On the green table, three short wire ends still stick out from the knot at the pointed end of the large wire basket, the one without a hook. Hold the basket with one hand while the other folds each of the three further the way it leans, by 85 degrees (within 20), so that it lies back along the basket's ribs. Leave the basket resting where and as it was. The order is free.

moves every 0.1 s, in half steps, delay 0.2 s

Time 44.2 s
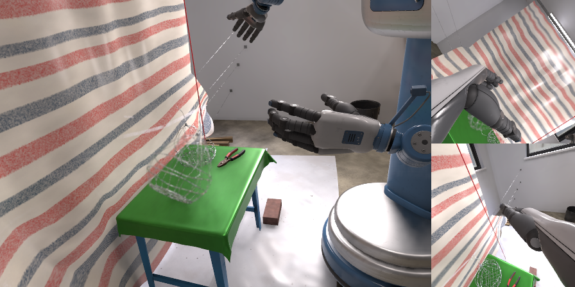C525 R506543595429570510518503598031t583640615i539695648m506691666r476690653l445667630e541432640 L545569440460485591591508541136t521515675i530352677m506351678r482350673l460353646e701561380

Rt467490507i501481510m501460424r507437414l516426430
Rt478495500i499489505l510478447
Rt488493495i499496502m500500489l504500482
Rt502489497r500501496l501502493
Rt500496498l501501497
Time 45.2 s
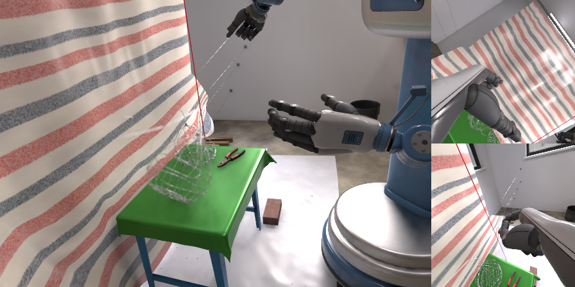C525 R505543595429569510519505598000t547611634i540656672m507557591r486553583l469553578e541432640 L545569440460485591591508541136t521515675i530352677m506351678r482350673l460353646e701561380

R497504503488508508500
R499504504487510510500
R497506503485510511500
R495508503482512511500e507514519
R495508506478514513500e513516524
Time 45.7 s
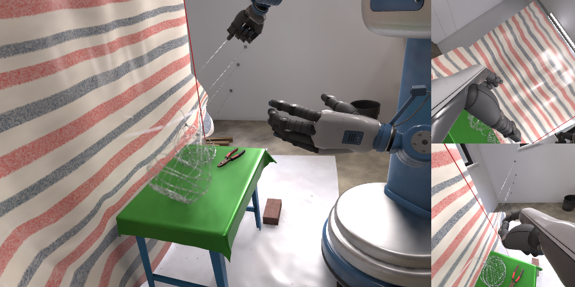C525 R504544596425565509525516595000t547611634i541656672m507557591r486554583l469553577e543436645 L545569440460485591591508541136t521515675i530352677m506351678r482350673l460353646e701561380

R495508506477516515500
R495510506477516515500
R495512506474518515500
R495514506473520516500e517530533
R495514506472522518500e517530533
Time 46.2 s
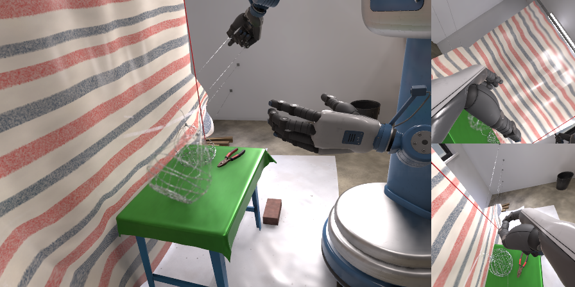C525 R501547597418557507534538586000t547611634i541656672m507557591r486554583l469553577e547443653 L545569440460485591591508541136t521515675i530352677m506351678r482350673l460353646e701561380

R495514506469524518500e520532532
R495516509468526520500e524538539
R495516509466526518500e529542540
R495518509466528518500e529546540
R496520507463530519500e530548539
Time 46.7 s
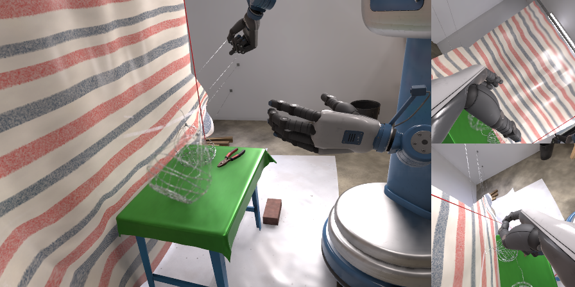C525 R499551599412546512543565563000t547611634i541656672m507557591r486554583l469553577e553452663 L545569440460485591591508541136t521515675i530352677m506351678r482350673l460353646e701561380

R498524509463530519500e533552539
R498524509462532520500e536554538
R498524506460534519500e537558537
R499526504459534517500e538558532
R499528504458536519500e539560531
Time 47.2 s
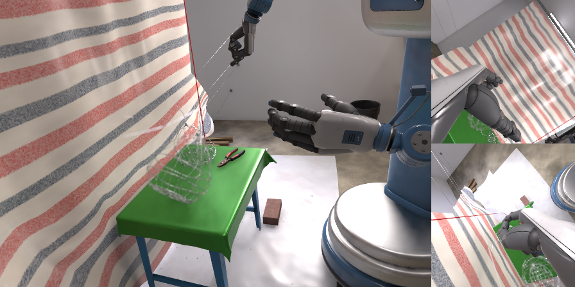C525 R497557602410536525542588524000t547611634i541656672m507557591r486554583l469553577e562466672 L545569440460485591591508541136t521515675i530352677m506351678r482350673l460353646e701561380

R500530503458538519500e542564534
R503532503456538518500e546572529
R503532500454538516500e548574527
R503534497454538516500e552572526
R502536494454540514500e551576523
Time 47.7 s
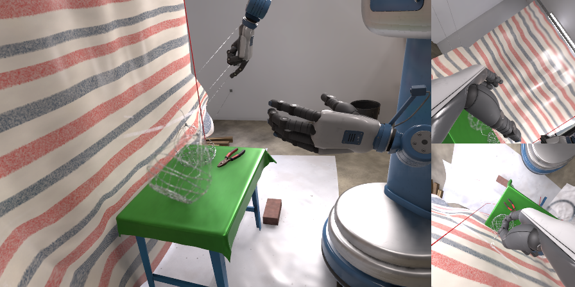C525 R496565604416535542527593476000t547610634i541656672m507557591r486554583l469553577e572482680 L545569440460485591591508541136t521515675i530352677m506351678r482350673l460353646e701561380

R503536490453540512500e552582516
R503534487453540512500e552578513
R503534487453540512500e552576507
R503536484453540512500e554580504
R504536480451540511500e555580500
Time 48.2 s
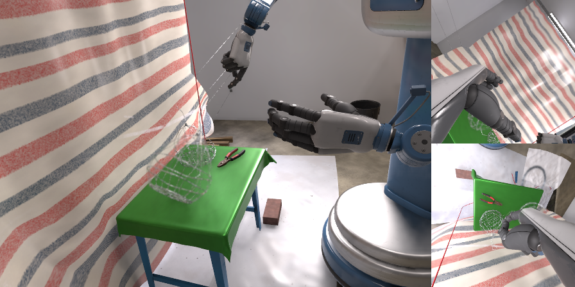C525 R497575603431547555499575434000t547610634i541656672m507557591r486554583l469553577e585501683 L545569440460485591591508541136t521515675i530352677m506351678r482350673l460353646e701561380

R504534477451540511500e555576497
R504532477450540510500e556574493
R504532474451538508500e554574489
R503530471451538508500e553574484
R500526469452538507500e551574480
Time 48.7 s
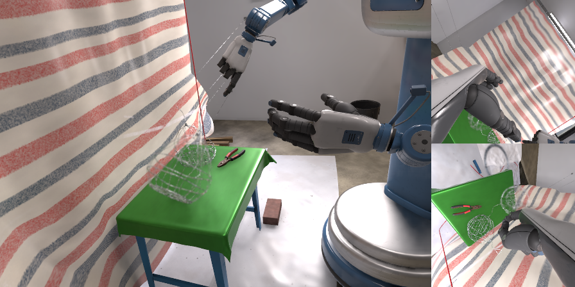C525 R498585598447566553464539415000t547610634i541656672m507557591r486554583l469553577e599521682 L545569440460485591591508541136t521515675i530352677m506351678r482350673l460353646e701561380

R502526467451536505500e552572476
R500522466451534505500e552568473
R501520464454534505500e552568470
R500518463454534505500e548566465
R500518463452532504500e547564464
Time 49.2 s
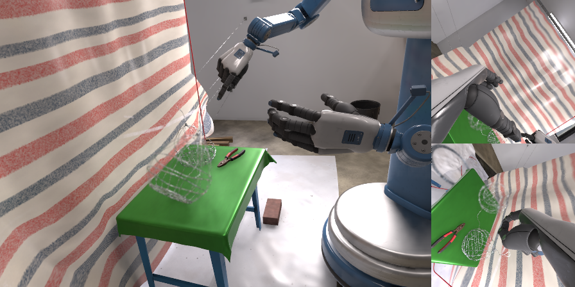C525 R498593589460585535435501424000t547610634i541656672m507557591r486554583l469553577e612540676 L545569440460485591591508541136t521515675i530352677m506351678r482350673l460353646e701561380

R500514463453530502500e547560464
R499510465456530502500e544558461
R499508465458528503500e542556457
R499508465458526503500e540554456
R499506465459526502500e539552454
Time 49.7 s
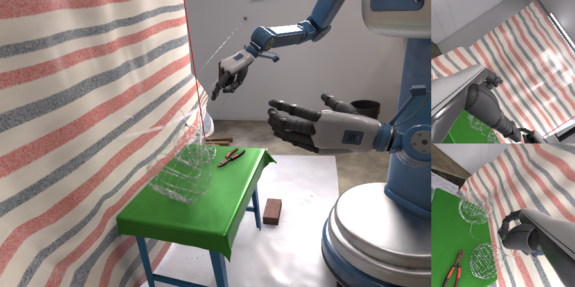C525 R497598578466594509417474451000t547610634i541656672m507557591r486554583l469553577e623555666 L545569440460485591591508541136t521515675i530352677m506351678r482350673l460353646e701561380

R499502467459524502500e536546455
R499502467460522500500e535544453
R500502469463522500500e532542454
R499500470463520500500e529540454
R499498470466518500500e528536455
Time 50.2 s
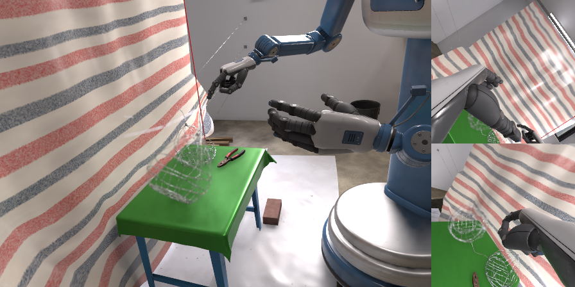C525 R496600568465592481409462482000t547610634i541656672m507557591r486554583l469553577e633566655 L545569440460485591591508541136t521515675i530352677m506351678r482350673l460353646e701561380

R499496473467518501500e525532455
R500496476470516501500e525530455
R500498479472514499500e522528459
R500496479472514499500e518526460
R500494479474512499500e518522463
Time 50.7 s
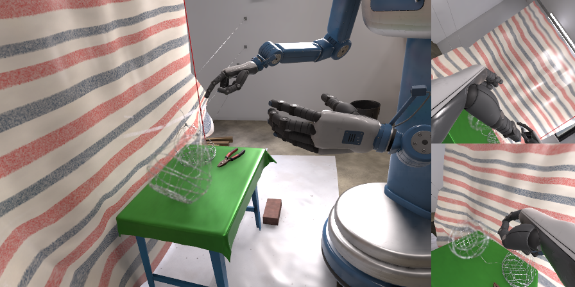C525 R496599560461584463408461507000t547610634i541656672m507557591r486554583l469553577e638573646 L545569440460485591591508541136t521515675i530352677m506351678r482350673l460353646e701561380

R500494482479512500500e517520465
R500494484479510500500e513518469
R502496486482508500500e512516471
R499496489484508500500e509514474
R501494490486506501500e507510477
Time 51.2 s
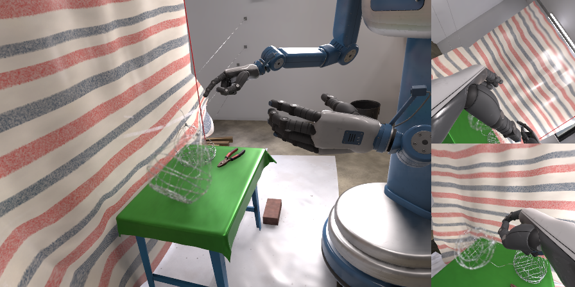C525 R495598554457574448410466526000t547610634i541656672m507557591r486554583l469553577e644579636 L545569440460485591591508541136t521515675i530352677m506351678r482350673l460353646e701561380

R502496491487506500500e506510481
R502496494490504499500
R501496496493504499500
R500498497494502500500
hold
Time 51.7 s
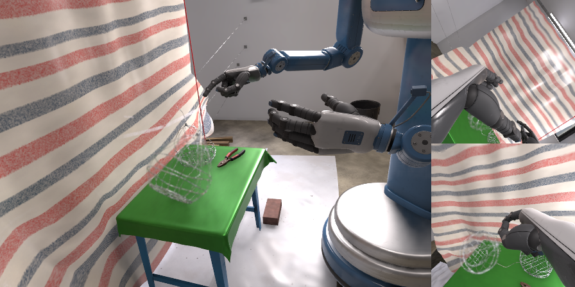C525 R495597551455568442411469534000t547610634i541656672m507557591r486554583l469553577e646581631 L545569440460485591591508541136t521515675i530352677m506351678r482350673l460353646e701561380

hold
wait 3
R503496503
hold
hold
hold
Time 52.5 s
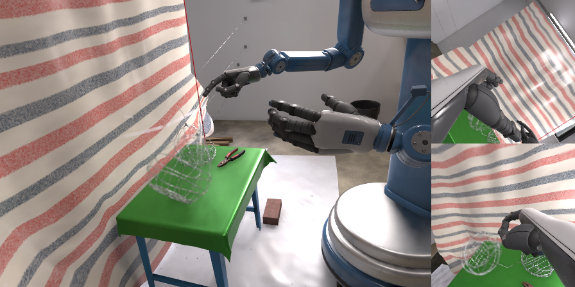C525 R495596551454567441411470535000t547610634i541656672m507557591r486554583l469553577e647581631 L545569440460485591591508541136t521515675i530352677m506351678r482350673l460353646e701561380

Li500499500
Lt500507497i500491496m500496498r500499499
Lt498519491i500481490m500490493r500490495l499495497
Lt503531481i500469478m500478484r500478486l498485489
Lt501528480i500470476m500472478r500466476l497475478
Lt498518483i500482481m500480483r500470475l497474475
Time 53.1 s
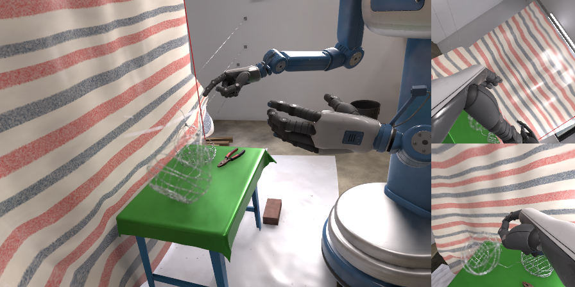C525 R495596551454567441411470535000t547610634i541656672m507557591r486554583l469553577e647581631 L545569440460485591591508541136t521534667i530335670m506340670r482340667l459347642e701561380

Lt498508491r500484484
Lt499503495i500496494m500493492r500497493
Li500498496r500502499l499496494
L496498505497500500500t500498501i500503502m500500501r500506505l500501501
L483500514490500502500t500499501i500502502m500500501r500505505
